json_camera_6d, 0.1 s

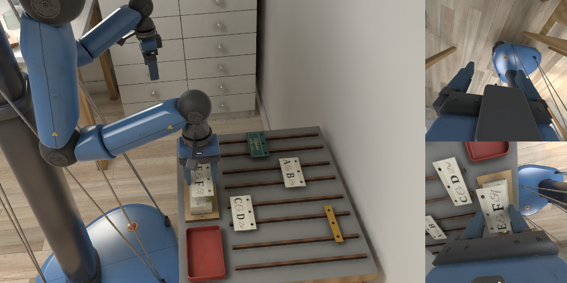R -28 90 1101, 5 74 67, -100 9 -2, 54. L -208 -249 1490, 5 75 66, 29 62 -73, 94. Base. Camera 880, -5 -75 -66
{"right": {"position": [-0.028, 0.090, 1.101], "rotation": [0.073, 0.663, -0.745, -0.996, 0.086, -0.020], "gripper": 0.054}, "left": {"position": [-0.208, -0.249, 1.490], "rotation": [0.955, -0.232, 0.187, 0.293, 0.622, -0.726], "gripper": 0.094}, "base": [0.000, 0.000, 0.000]}

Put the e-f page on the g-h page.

{"right": {"position": [-0.036, 0.096, 1.099], "rotation": [0.073, 0.660, -0.748, -0.996, 0.084, -0.023], "gripper": 0.051}, "left": {"position": [-0.208, -0.249, 1.490], "rotation": [0.955, -0.232, 0.187, 0.293, 0.622, -0.726], "gripper": 0.094}, "base": [0.000, 0.000, 0.000]}
